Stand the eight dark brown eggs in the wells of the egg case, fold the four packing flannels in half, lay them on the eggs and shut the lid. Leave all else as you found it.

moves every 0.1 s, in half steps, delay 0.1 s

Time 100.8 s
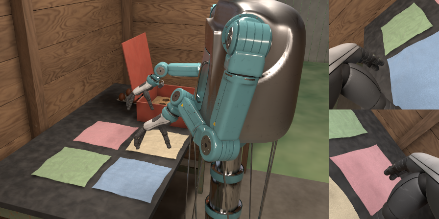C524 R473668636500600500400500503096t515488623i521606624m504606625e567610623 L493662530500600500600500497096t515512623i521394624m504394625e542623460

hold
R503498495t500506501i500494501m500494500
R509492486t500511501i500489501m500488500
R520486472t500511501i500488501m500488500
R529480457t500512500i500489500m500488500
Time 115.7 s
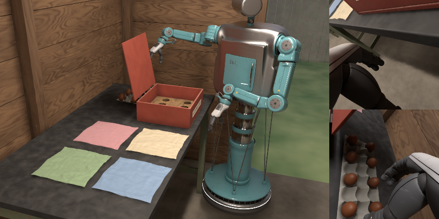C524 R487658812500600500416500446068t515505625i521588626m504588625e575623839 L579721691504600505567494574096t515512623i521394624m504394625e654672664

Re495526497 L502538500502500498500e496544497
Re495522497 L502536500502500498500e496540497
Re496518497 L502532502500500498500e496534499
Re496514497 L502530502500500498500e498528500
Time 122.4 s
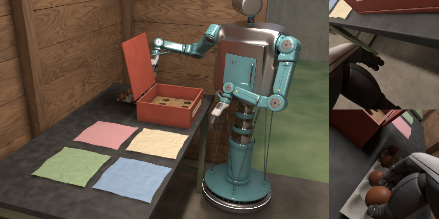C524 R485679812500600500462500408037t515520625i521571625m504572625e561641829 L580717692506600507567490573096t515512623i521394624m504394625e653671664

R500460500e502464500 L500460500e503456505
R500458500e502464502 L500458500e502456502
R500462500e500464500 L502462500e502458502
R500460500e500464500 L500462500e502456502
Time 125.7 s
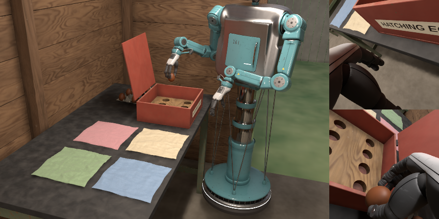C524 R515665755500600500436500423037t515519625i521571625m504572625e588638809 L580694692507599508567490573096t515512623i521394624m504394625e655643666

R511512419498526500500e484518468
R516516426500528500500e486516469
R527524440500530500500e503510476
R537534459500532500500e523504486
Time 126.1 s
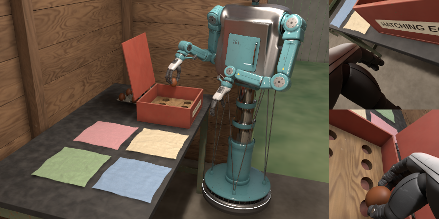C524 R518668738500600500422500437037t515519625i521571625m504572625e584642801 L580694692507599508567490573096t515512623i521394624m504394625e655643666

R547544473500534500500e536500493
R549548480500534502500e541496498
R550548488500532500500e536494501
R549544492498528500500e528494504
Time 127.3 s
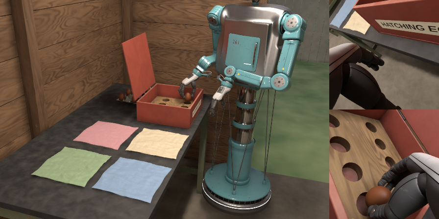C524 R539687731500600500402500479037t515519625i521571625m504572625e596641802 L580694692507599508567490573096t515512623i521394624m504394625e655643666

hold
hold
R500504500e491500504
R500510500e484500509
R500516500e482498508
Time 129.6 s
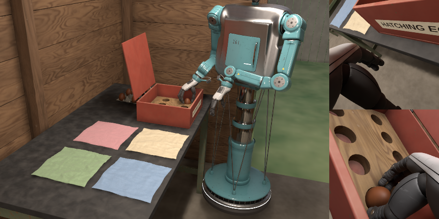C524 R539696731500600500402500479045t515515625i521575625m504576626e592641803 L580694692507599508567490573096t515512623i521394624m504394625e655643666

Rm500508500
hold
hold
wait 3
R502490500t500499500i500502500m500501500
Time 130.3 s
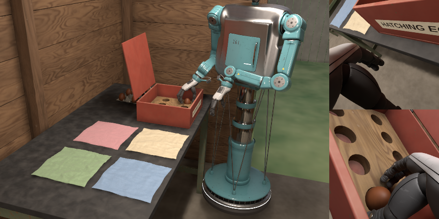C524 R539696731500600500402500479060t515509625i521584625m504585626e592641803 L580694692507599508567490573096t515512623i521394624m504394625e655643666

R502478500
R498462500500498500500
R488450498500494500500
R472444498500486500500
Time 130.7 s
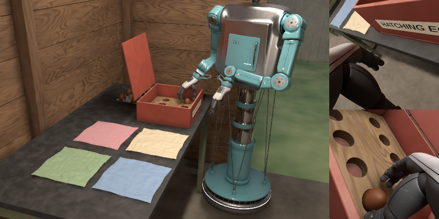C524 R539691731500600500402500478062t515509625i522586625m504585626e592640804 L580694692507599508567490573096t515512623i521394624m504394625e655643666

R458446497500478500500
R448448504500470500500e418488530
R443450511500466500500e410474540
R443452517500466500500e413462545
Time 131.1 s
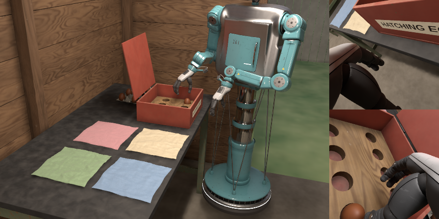C524 R531680730500600500407500464062t515508625i522586625m504585626e581639808 L580694692507599508567490573096t515512623i521394624m504394625e655643666

R448454522500466500500
R458462536500470500500
R469474553500476500500
R479486571500482500500
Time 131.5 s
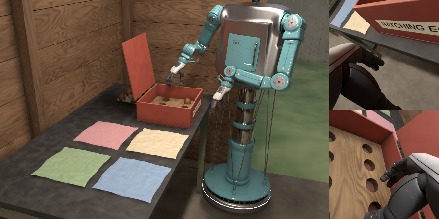C524 R519670736500600500419500442062t515508625i522586625m504585626e564629819 L580694692507599508567490573096t515512623i521394624m504394625e655643666

R486494585500486500500
R488500589500490500500
R485504591500498500500e543436550
R479504590500510500500e564472528
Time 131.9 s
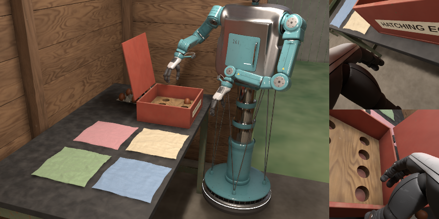C524 R516668753500600500426500433062t515508625i522586625m504585626e566612834 L580694692507599508567490573096t515512623i521394624m504394625e655643666

R475506589500520500500e581508505
R473506588500526500500e585532485
R471508588502528500500e575540475
R471508588502530500500e559538471
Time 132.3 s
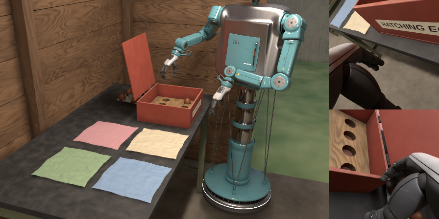C524 R510669772500600499418499442062t515508625i522586625m504585626e581611836 L580693692507599508567490573096t515512623i521394624m504394625e655643666

R469508588500530500500e542530476
R468510585500530500500e522518484
R465510579502532500500
R456514566502532500500
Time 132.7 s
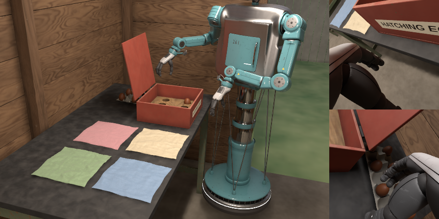C524 R504671791500600499408500462062t515508625i522586625m504585626e591617832 L580694692507599508567490573096t515512623i521394624m504394625e655643666

R445518556500534500500
R437520548500534500500
R432522541502536500500
R431524539502536500500
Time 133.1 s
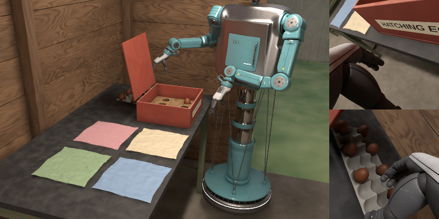C524 R493674804500600499401500486062t515508625i521586625m504585626e586622829 L580694692507599508567490573096t515512623i521394624m504394625e655643666

R431524537502536500500
R431524537502536500500
R433524539502534500500
R433524539502534502500
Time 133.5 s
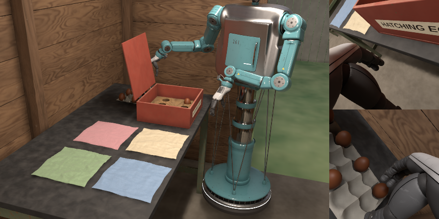C524 R478680812501600500401501513062t515508625i521586625m504585626e573628822 L580694692507599508567490573096t515512623i521394624m504394625e655643666

R437524536502532502500
R450528526502526500500
R466532517500518500500
R484536509
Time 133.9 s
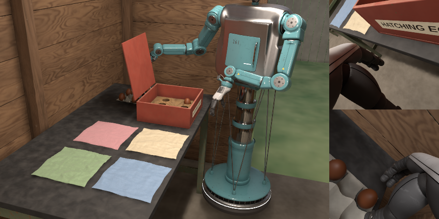C524 R465685819500600500406500535062t515508625i522586625m504585626e560631815 L580694692507599508567490573096t515512623i521394624m504394625e655643666

R495540503502502502500
R500540502
R500536500
R500528500500500500500
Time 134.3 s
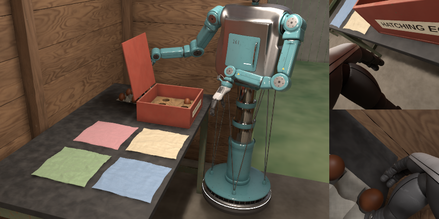C524 R463694821500600500408500538062t515508625i521586625m504585626e557632811 L580694692507599508567490573096t515512623i521394624m504394625e655643666

R500518500
R500508500
hold
hold
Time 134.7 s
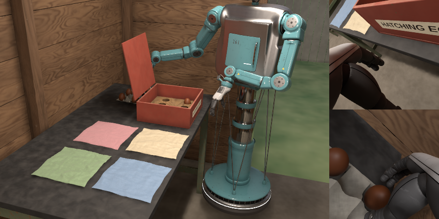C524 R463698821500600500408500538062t515508625i521586625m504585626e556633810 L580694692507599508567490573096t515512623i521394624m504394625e655643666

Rt500501500i500497500m500497500
Rt500503500i500495500m500495500
Rm500495500
Rt500503500i500495500m500495500
Rt500503500i500495500m500495500
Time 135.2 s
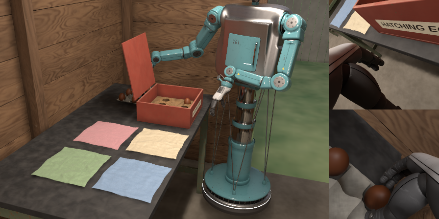C524 R463698820500600500408500538055t515511625i521581625m504581626e556633810 L580694692507599508567490573096t515512623i521394624m504394625e655643666

Rt500504500i500495500m500494500
Ri500495500m500494500
Rt500504500i500495500m500494500
Rt500504500i500495500m500494500
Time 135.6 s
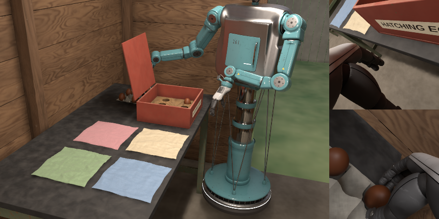C524 R463698820500600500408500538045t515514625i521575626m504574626e556633810 L580694692507599508567490573096t515512623i521394624m504394625e655643666

Rt500505500i500495500m500499500
Rt500505500i499500500
Rt500501500i500499500m500498500
Rt500504499i500496499m500496499
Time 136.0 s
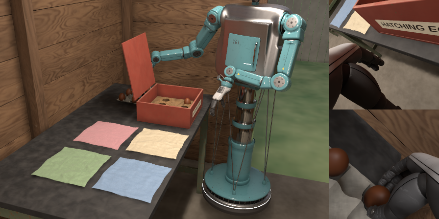C524 R463698821500600500408500538040t515518625i521573626m504572626e556633810 L580694692507599508567490573096t515512623i521394624m504394625e655643666

Rt501508498i500492498m500494498
Rt501511498i499491498
hold
hold
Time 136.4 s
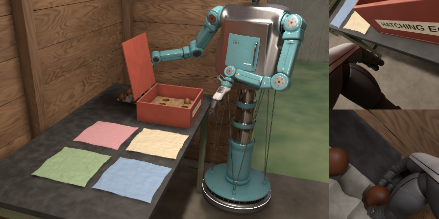C524 R463698821500600500408500538037t515519624i521571625m503570625e556633810 L580694692507599508567490573096t515512623i521394624m504394625e655643666

R500492498i500493499m501496499
R500482498
R500468500
R500454500
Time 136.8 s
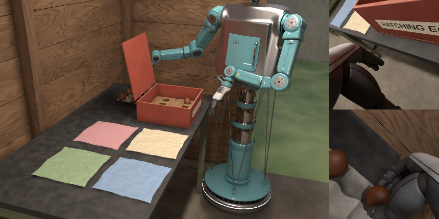C524 R463695820500600500408500538037t515519624i521571625m504570625e557633810 L580694692507599508567490573096t515512623i521394624m504394625e655643666

R507448495500496500500
R517450489500490498500
R533456480500482498500
R547462471500476500500
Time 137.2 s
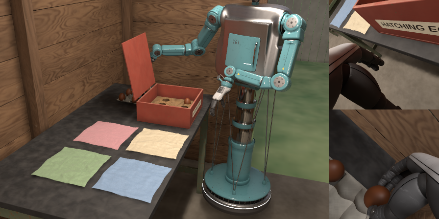C524 R465685819500600500406500534037t515519624i521571625m504570625e560631814 L580694692507599508567490573096t515512623i521394624m504394625e655643666

R558466467500470500500
R565468464498468500500e561480539
R565470462498466500500
R565470462498466500500
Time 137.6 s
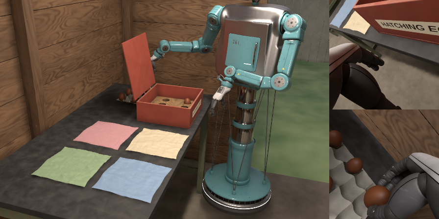C524 R478678812500600500401500512037t515519624i521571625m504570625e572629821 L580694692507599508567490573096t515512623i521394624m504394625e655643666

R565470461500466500500
R565470461500466498500
R563470462498466498500
R562472460498466500500
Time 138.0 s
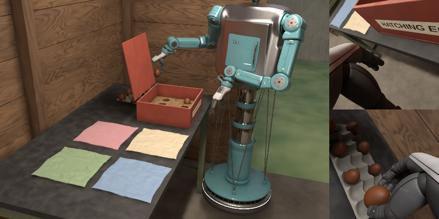C524 R492671803500600501401500487037t515519624i521571625m504570625e584623828 L580694692507599508567490573096t515512623i521394624m504394625e655643666

R555478450498466500500
R547482440498468500500
R537488428500470500500
R531494421500472500500
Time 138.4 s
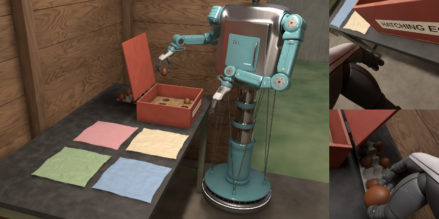C524 R503666792500600500407500464037t515519624i521571625m504570625e591617832 L580694692507599508567490573096t515512623i521394624m504394625e655643666

R528496416498472498500
R528496416498470498500
R528496416500470500500
R528496416500472500500
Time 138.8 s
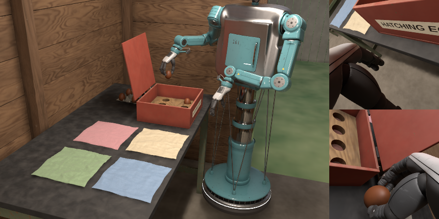C524 R510666774500600500417500444037t515519624i521571625m504570625e587618832 L580694692507599508567490573096t515512623i521394624m504394625e655643666

R526498415500478500500
R521500417498484500500
R518502416
R514504413500502500500
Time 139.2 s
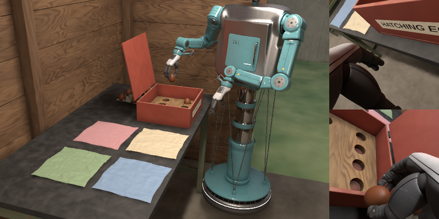C524 R515665756500600500426500433037t515519624i521571625m504570625e580623828 L580694692507599508567490573096t515512623i521394624m504394625e655643666

R510506412500508500500
R510506412498510500500
R513510417498512500500
R516514424500516500500
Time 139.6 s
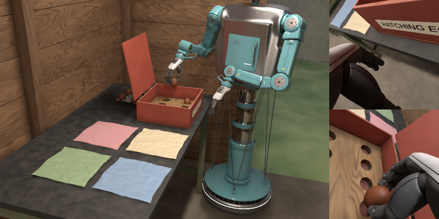C524 R518667737500600500422500437037t515519624i521571625m504570625e574635815 L580694692507599508567490573096t515512623i521394624m504394625e655643666

R524522434500520500500
R531528441500526500500
R535534448500530500500e544526434
R536536454500532500500e528516453
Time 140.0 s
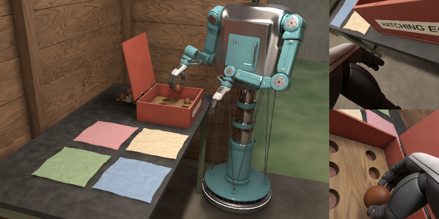C524 R523672723500600500413500451037t515519624i521571625m504570625e577644798 L580694692507599508567490573096t515512623i521394624m504394625e655643666

R535540460500528500500e508508473
R531542468500522500500e493504484
R527544477500514500500e491502496
R522542484e498500500
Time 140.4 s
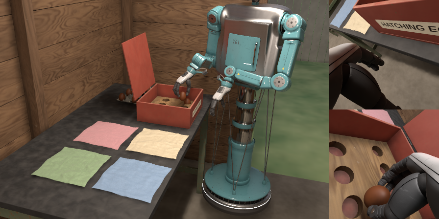C524 R531681715500600501405501468037t515519624i521571625m504570625e580646790 L580694692507599508567490573096t515512623i521394624m504394625e655643666

R514532491498502500500e506500499
R509522496e508500500
R504510499500500500500e504500501
hold
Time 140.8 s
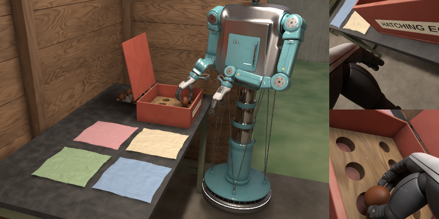C524 R533687713500600500405500470037t515519624i521571625m504570625e581646790 L580694692507599508567490573096t515512623i521394624m504394625e655643666

R500500500
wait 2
R500504500
R500510500
R500516502
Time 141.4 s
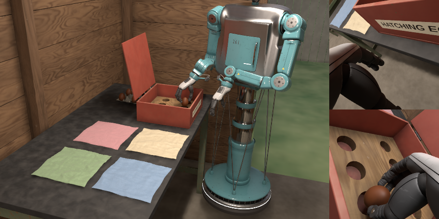C524 R533688713500600500405500470037t515519624i521571625m504570625e581646790 L580694692507599508567490573096t515512623i521394624m504394625e655643666

R500522502
R500524502
R500522500
R500520500
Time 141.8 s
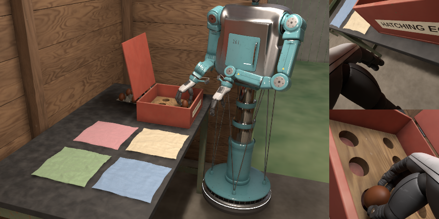C524 R533693713500600500405500470037t515519624i521571625m504570625e581646790 L580694692507599508567490573096t515512623i521394624m504394625e655643666

R500518500
R500514500
R500508500
hold
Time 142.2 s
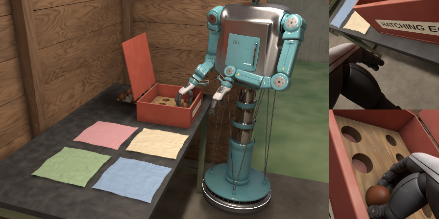C524 R533696713500600500405500470037t515519624i521571625m504570625e582646790 L580694692507599508567490573096t515512623i521394624m504394625e655643666

hold
Rt500505499i500497499m500498499
Rt500499500i500499500m500499500
Ri500501500m500501500
R500502500t500499500i500502500m500502500
Rt500499500i500503500m500503500
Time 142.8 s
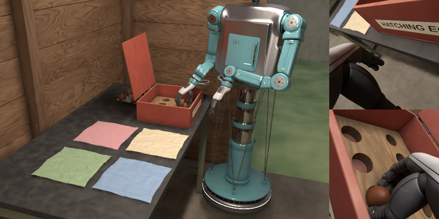C524 R533696713500600500405500470040t515517624i521571625m504571625e582646790 L580694692507599508567490573096t515512623i521394624m504394625e655643666

Rt500498500i500504500m500504500
Rt500491500i500511500m500510500
Rt500488500i500515500m500513500
Rt500489500i499515500m500513500
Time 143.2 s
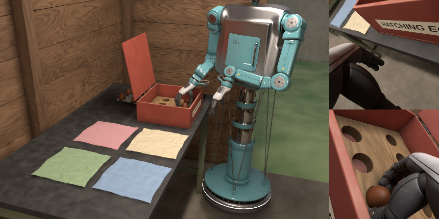C524 R533696713500600500405500470051t515512625i521578625m504578625e582646790 L580694692507599508567490573096t515512623i521394624m504394625e655643666

Rt500497500i499510500m500510500
Rt500503500i500502500
Ri500496500
Ri500495500
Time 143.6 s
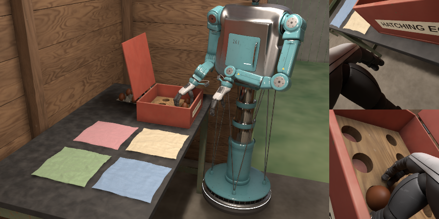C524 R533696713500600500405500470067t515507625i521589625m504588625e582646790 L580694692507599508567490573096t515512623i521394624m504394625e655643666

Rt500503500i500498500m500500501
Rt500507500i500497500m500496500
Rt501511499i500494500m500494500
Rt501510499m500494500
Rt500506500i500495500m500495500
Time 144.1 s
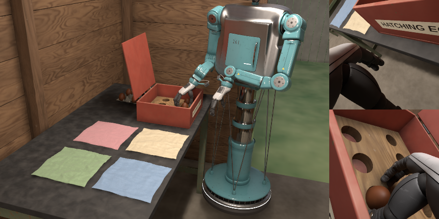C524 R533696713500600500405500470057t515513624i521584625m504586625e582646790 L580694692507599508567490573096t515512623i521394624m504394625e655643666

Rt499493500i500502500m500500501
Rt499490500i500503500m500502500
Rt500490500i500504500
Rt500495500m500503500
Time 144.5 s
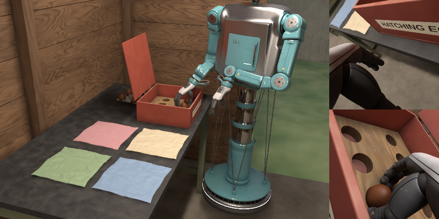C524 R533696713500600500405500470054t515513624i521583625m504582625e582646790 L580694692507599508567490573096t515512623i521394624m504394625e655643666

R500496500t500497500i500503500m500504500
R500488500
R500470500
R498452502m500500501
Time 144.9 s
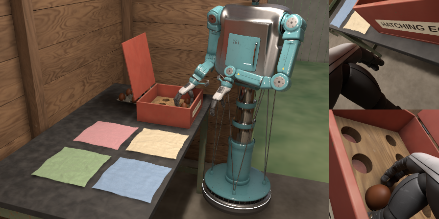C524 R533695713500600500405500470063t515508624i521586625m504586625e582646790 L580694692507599508567490573096t515512623i521394624m504394625e655643666

R492440507i500499500m500499500
R483436513500496500500m500499500e475498511
R473440523500490500500e460492524
R464448533500480500500
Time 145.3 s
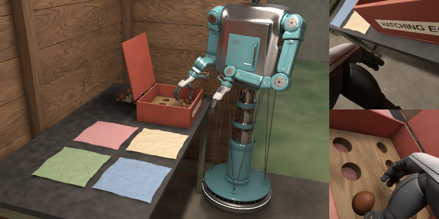C524 R532683715500600500405500469063t515508624i521586625m504586625e580646791 L580694692507599508567490573096t515512623i521394624m504394625e655643666

R461454539500474500500
R460460543500468500500
R463466550500468500500
R468472557500472500500
